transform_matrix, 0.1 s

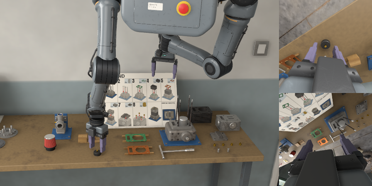R 386 66 332, 0 0 -100, 0 -100 0, 94. L 100 317 40, 0 0 -100, 34 94 0, 54. Base. Camera -1300 -181 927, 90 20 -38, 23 -97 3
right matrix: 1.000 0.000 0.000 0.386 0.000 -1.000 0.000 0.066 0.000 0.000 -1.000 0.332; gripper: 0.094
left matrix: -0.940 0.341 0.002 0.100 0.341 0.940 -0.004 0.317 -0.003 -0.003 -1.000 0.040; gripper: 0.054
base: 0.000 0.000 0.000

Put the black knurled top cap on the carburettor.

left matrix: -0.940 0.341 0.002 0.099 0.341 0.940 -0.004 0.318 -0.003 -0.003 -1.000 0.028
